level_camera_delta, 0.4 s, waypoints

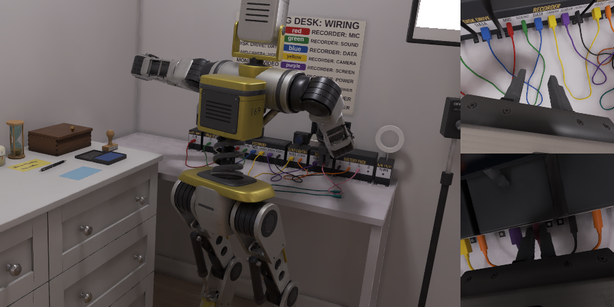R 427 553 1986, 16 91 39, 92 0 -39, 11. L 46 463 2003, 34 89 31, 67 0 -74, 40. Base. Camera 1346, 2 26 96, 100 -8 0

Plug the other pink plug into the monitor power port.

R499500498500500501510 L500500500 B500500500
